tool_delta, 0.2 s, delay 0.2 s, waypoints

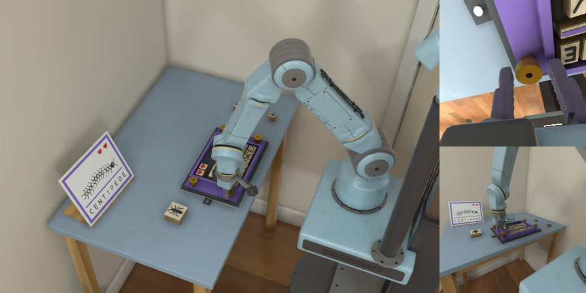R 21 1281 1047, 0 100 0, 46 0 89, 36. Base. Camera 1331, 0 72 70, 100 0 0

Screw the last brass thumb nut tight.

R488506500500499400500 B500500500
